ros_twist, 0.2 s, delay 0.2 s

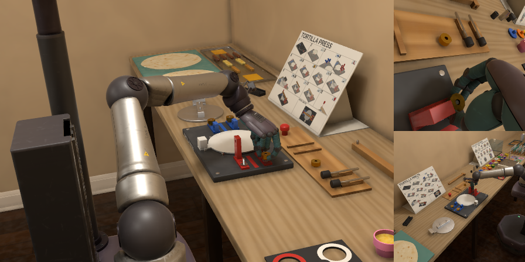R 465 401 49, 0 0 -100, 66 -75 0, 19, tips 14 30 124, 24 64 125, 6 63 125, -10 43 56, -22 42 51. Base. Camera -12 -822 682, 20 90 -39, 97 -25 -7

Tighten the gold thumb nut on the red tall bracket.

twist: {linear: {x: 0.005, y: -0.001, z: -0.003}, angular: {x: -0.01, y: 0.00, z: 1.41}}
gripper: {position: 0.027}
thumb: {thumb_x: -0.001, thumb_y: -0.023, thumb_z: 0.001}
index: {index_x: 0.001, index_y: 0.020, index_z: 0.001}
middle: {middle_x: 0.000, middle_y: 0.020, middle_z: 0.002}
ring: {ring_x: -0.001, ring_y: -0.005, ring_z: 0.000}
little: {little_x: 0.000, little_y: 0.000, little_z: 0.000}
cmd_vel: {linear: {x: 0.000, y: 0.000}, angular: {z: 0.00}}
